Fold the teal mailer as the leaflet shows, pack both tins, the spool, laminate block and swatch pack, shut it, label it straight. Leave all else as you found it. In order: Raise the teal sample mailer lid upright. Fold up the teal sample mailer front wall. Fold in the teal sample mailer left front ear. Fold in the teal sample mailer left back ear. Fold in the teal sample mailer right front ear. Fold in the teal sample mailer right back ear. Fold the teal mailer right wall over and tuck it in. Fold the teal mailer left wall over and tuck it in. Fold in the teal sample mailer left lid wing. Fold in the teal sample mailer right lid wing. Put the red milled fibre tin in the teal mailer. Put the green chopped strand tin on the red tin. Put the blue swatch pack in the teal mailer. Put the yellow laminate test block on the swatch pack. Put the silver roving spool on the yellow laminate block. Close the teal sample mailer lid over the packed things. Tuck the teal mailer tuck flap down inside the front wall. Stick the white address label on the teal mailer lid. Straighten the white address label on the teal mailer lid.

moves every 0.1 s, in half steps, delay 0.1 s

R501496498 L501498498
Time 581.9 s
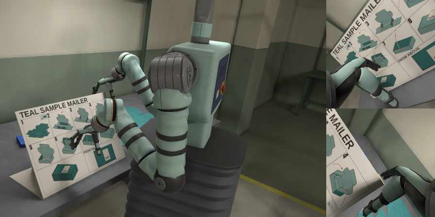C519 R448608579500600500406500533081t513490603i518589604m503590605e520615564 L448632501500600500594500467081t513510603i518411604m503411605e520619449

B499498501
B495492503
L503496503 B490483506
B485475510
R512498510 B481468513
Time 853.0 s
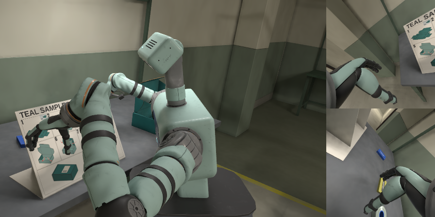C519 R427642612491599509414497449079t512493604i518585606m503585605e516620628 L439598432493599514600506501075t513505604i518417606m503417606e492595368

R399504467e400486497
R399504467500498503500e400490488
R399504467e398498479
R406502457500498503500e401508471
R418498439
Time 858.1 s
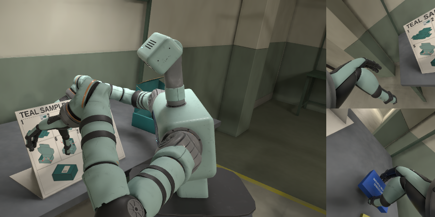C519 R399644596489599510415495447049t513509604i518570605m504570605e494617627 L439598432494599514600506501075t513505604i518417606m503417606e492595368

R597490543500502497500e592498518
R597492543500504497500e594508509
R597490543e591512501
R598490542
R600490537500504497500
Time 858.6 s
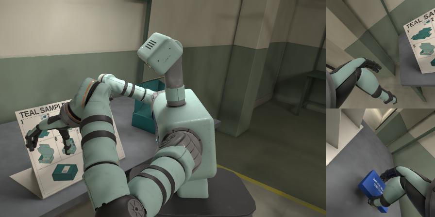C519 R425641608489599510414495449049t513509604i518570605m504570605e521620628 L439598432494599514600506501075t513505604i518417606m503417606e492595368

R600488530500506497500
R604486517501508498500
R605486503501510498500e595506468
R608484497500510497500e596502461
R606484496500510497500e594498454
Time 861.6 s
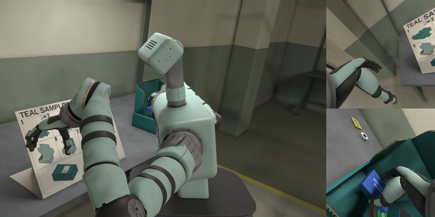C519 R507636653504599514412496548049t513509604i518570605m504570605e576624594 L439598432493599514600506501075t513505604i518417606m503417606e492595368

hold
hold
R493534505
R487570510
R491582508e468568478
R495580503e469566471
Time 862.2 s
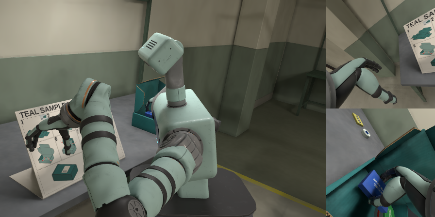C519 R505649654504599514412496548049t513509604i518570605m504570605e572634591 L438598432493599514600506501075t513505604i518417606m503417606e492595368

R499562502e477548475
R501540498i499482497m499488498e486530483
R501524498
R501514498
R503506500
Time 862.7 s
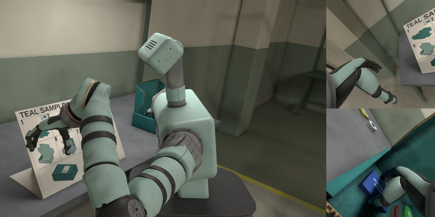C519 R504661654504599514412496548049t513509604i518570605m503570605e568643586 L439598432493599514600506501075t513505604i518417606m503417606e492595368

R503502500
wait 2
R502500501t500516498i500491499m500494499
Rt501500500i500499500m500499500
Rt500499500i500501500m500501500
Rt500499500i500502500m500502500
Rt500499500i500502500m500502500
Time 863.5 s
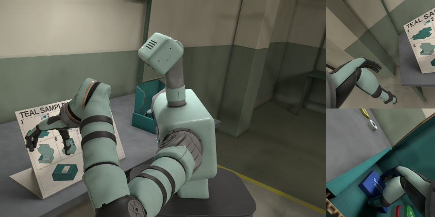C519 R504662654504599514412496548054t513506604i518573605m503572605e568643586 L439598432493599514600506501075t513505604i518417606m503417606e492595368

Rt500498500i500503500m500503500
Rt500491500i500508500m500508500
Ri500508500m501508500
Rt500494500i500504500m501505500
Rt500499500
hold
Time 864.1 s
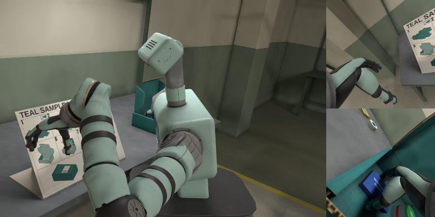C519 R504662654504599514412496548070t513498604i518580605m503580605e568643586 L439598432493599514600506501075t513505604i518417606m503417606e492595368

hold
R503472500t500498500i500503500m500502500
R504444498
R511420493i500502500e526448525
R519406487e530436523
R519418477494492500500e535434514
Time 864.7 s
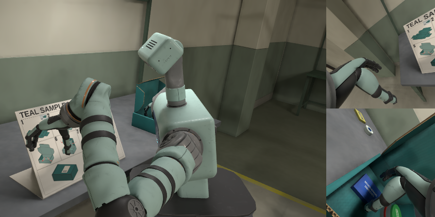C519 R507646653504599514412496548074t513496604i518583605m503582605e574632591 L439598432493599514600506501075t513505604i518417606m503417606e492595368

R517442467487480502500e530446505
R518464460483472504500
R518478457482468503500
R516482456480466504500
R516484453479466503500
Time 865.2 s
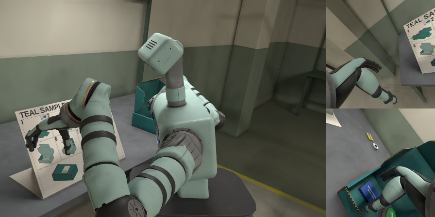C519 R511636642500600501403500525074t513496604i518583605m503582605e580620590 L439598432493599514600506501075t513505604i518417606m503417606e492595368

R516484453479466503500
R506486453482468503500e502488504
R469498450487472502500e482522519
R430510446494478500500e472528534
R412514443497480500500e466520540
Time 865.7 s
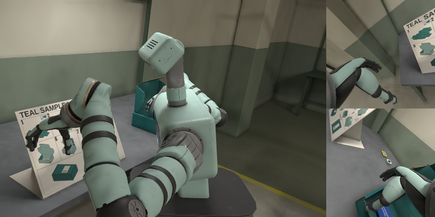C519 R505635627500599489400500498074t513496604i518583605m503582605e579619593 L439598432493599514600506501075t513505604i518417606m503417606e492595368

R407512442499480502500e457520547
R408512445499484502500e452522551
R407512452499488502500e442520556
R401512474499502502500e431520560
R395510494500518503500e424516559
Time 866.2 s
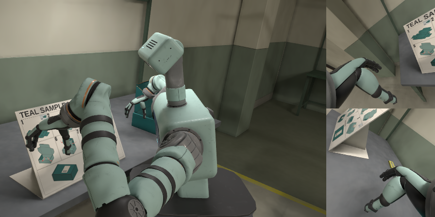C519 R478639615503599488401501487074t513496604i518583605m503582605e564624608 L439598432493599514600507501075t513505604i518417606m503417606e492595368

R392510503500524503500e417514555
R391510505500526503500e413508552
R391508505502526501500e409504549
R393508506503526503500
R393508506502526504500
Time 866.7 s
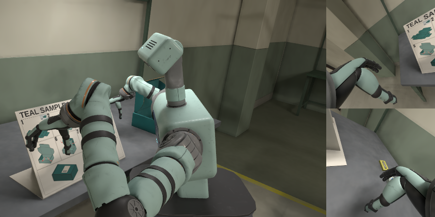C519 R448642616500599488401501510074t513496604i518583605m503582605e540624622 L438598432493599514600507501075t513505604i518417606m503417606e492595368

R395508506500528503500
R405502506500532503500e410484523
R417498505503538503500e418482517
R420496505503540503500
R421496506500540503500
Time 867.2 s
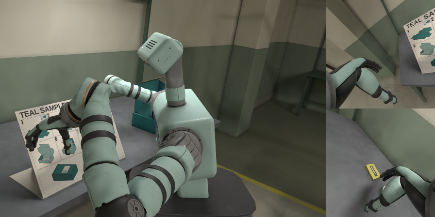C519 R422644617497599489408501540074t513496604i518583605m503582605e516618629 L439598432493599514600507501075t513505604i518417606m503417606e492594368

R421496506500538503500
R421496506503538503500
R421496506503540503500e407476489
R428496507500538503500
R455494504500522503500
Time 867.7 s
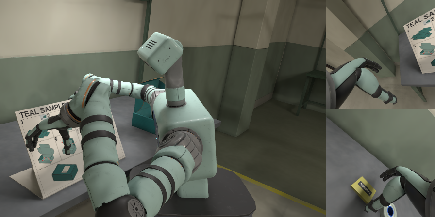C519 R400644619493599491429501570074t513496604i518583605m503582605e492610628 L438598432493599514600506501075t513505604i518417606m503417606e492594368

hold
R502496501500502503500
R504496501
hold
hold
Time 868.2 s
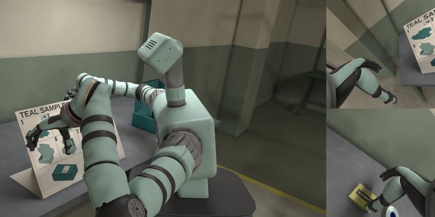C519 R398644619491599491431500573074t513496604i518583605m503582605e490610627 L439598432493599514600507501075t513505604i518417606m503417606e492594368

hold
R501496498
hold
R504496498
hold
hold
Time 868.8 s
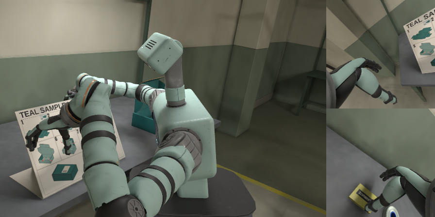C519 R398644619491599491431500573074t513496604i518583605m503582605e490610627 L439598432493599514600506501075t513505604i518417606m503417606e492594368

hold
R505524491500498500500
R506552484
R505556488
R503542497
R501522498
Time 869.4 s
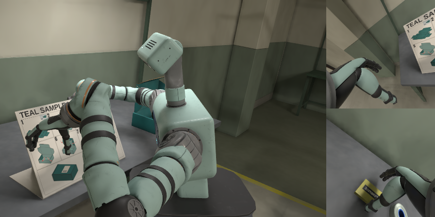C519 R399654617492599491431500572074t513496604i518583605m503582605e491616626 L438598432493599514600506501075t513505604i518417606m503417606e492594368

hold
R503498500
hold
R503498500t500503500i500497500m500497500
R503512500t500509500i500492500m500492500
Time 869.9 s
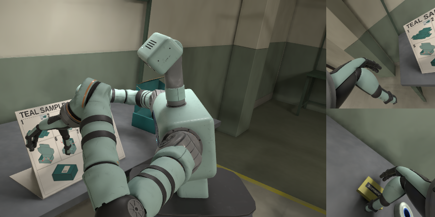C519 R399656617491599491431500572073t513497604i518582605m503582605e491617626 L439598432493599514600506501075t513505604i518417606m503417606e492594368

R501526498t500512500i500488500m500488500
R501526498t500511500i500489500m500488500
R503518500t500511500i500489500m500488500
Rt500511500i500489500m500501500
R503500500t500506500i500497500m500500499
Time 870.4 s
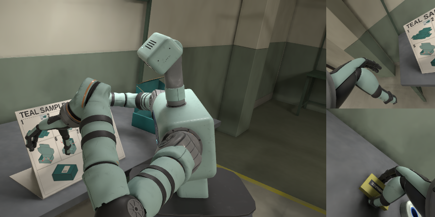C519 R399662617491599491431500572046t513509605i518568606m503569606e492620625 L439598432493599514600506501075t513505604i518417606m503417606e492594368

Rt501516498i500491499m500495499
Rt502527494i499484497m500491498
Rt502527494i499483497
Rt502529493i499480496m500489498
R503496500
R503486500
R502472501
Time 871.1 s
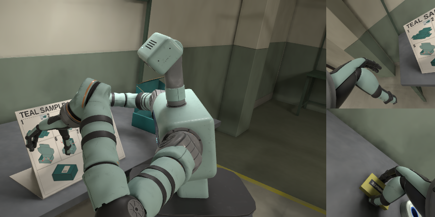C519 R399662617492599491431500572044t513511605i517568605m503568605e492620625 L439598432493599514600506501075t513505604i518417606m503417606e492595368

R502452501
R507440498500496500500
R537452497500484500500
R565470498500470500500
R579476496500462500500e582486517
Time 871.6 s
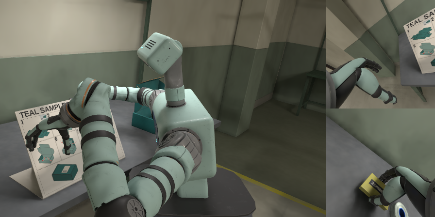C519 R404651617492599491425500566044t513511605i517568605m503568605e500611629 L438598432494599514600506501075t513505604i518417606m503417606e492594368

R580476495500460500500e584506509
R579478496500460500500e582516502
R578478498501462498500e579518496
R581478498501464498500
R588478496498464499500
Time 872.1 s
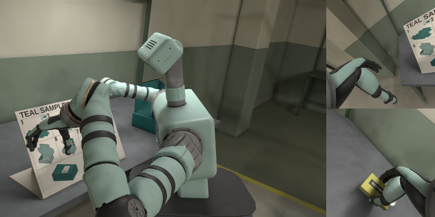C519 R425646616495599489406499534044t513511605i517568605m503568605e524615629 L438598432494599514600506501075t513505604i518417606m503417606e492594368

R599480495498468499500t501529493
R606480496498472499500
R610480494500474497500e592512465
R610480494500474497500e590512459
R610480494498474499500
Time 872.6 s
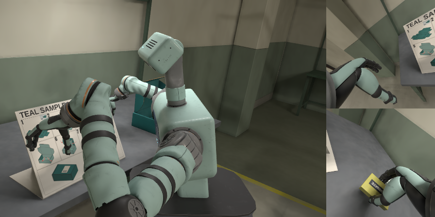C519 R453641615499599488400499507044t512511605i517568605m503568605e549619620 L439598432494599514600506501075t513505604i518417606m503417606e492595368

R612480495498474499500
R612480495500474497500
R610480497500476497500e576488441
R606482517498492499500e568492435 Le497504500
R601484539498510499500e561488434
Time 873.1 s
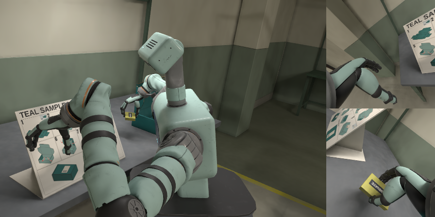C519 R483636614501599489401499485044t512511605i517568605m503568605e572618603 L439598432494599514600506501075t513505604i518417606m503417606e492595368

R600484549498518499500e553480437
R601484551498520499500e542492441
R594486553498522499500e526506454
R582490554500524497500e518502466
R552498560500530497500e505504488
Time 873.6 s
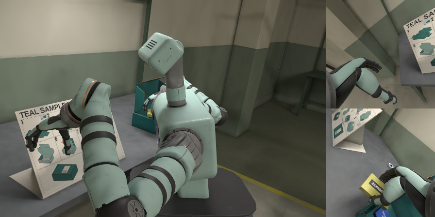C519 R508632627499599488400499503044t512511605i517568605m503568605e582616589 L439598432493599514600507501075t513505604i518417606m503417606e492595368

R519506564498536499500
R507508566500538500500
R503508568501540498500
R483512572501540498500
R463516571503538500500e467518542
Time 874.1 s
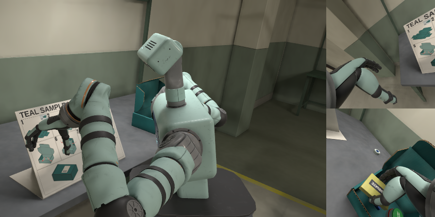C519 R512634645496599488407500536044t512511605i517568605m503568605e579618594 L439598432493599514600506501075t513505604i518417606m503417606e492595368

R472512545503524500500
R490502515
R502496501502502501500
hold
R503498500
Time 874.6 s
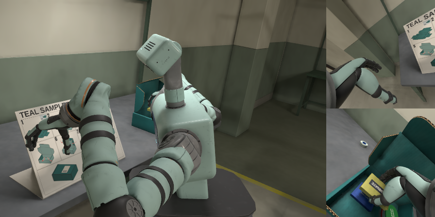C519 R507636653494599489412500548044t512511605i517568605m503568605e576620598 L439598432493599514600506501075t513505604i518417606m503417606e492595368

hold
hold
R500500500
hold
hold
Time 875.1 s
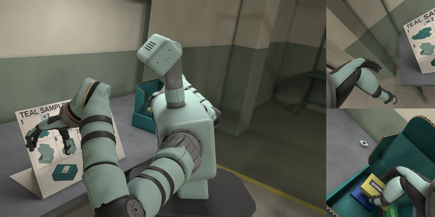C519 R507637653494599490412500548044t512511605i517568605m503568605e575620598 L439598432493599514600506501075t513505604i518417606m503417606e491595368

R503496500
hold
R499512502
R492538506
R488556508
R490562505e475550492
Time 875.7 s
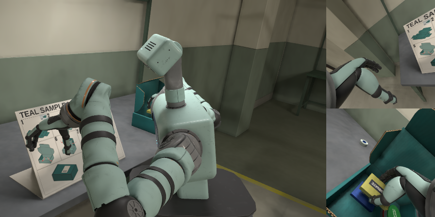C519 R506643654494599489412500548044t512511605i517568605m503568605e573626597 L439598432493599514600506501075t513505604i518417606m503417606e491595368

R497556503
R502542501
R501530498
R500518497
R501510498
